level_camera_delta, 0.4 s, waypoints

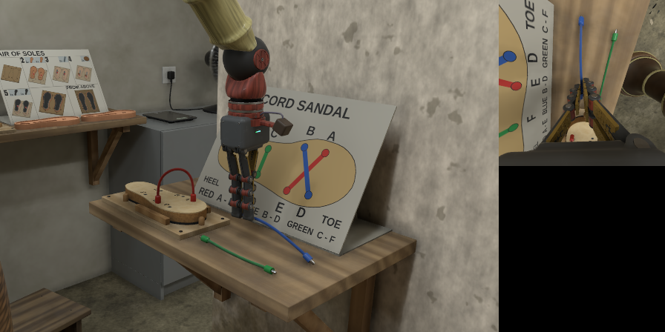R 6 338 930, 3 100 -1, -56 1 -83, 5. Camera 407, 1 26 96, 100 -4 0

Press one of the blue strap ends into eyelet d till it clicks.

R465475525480461465495
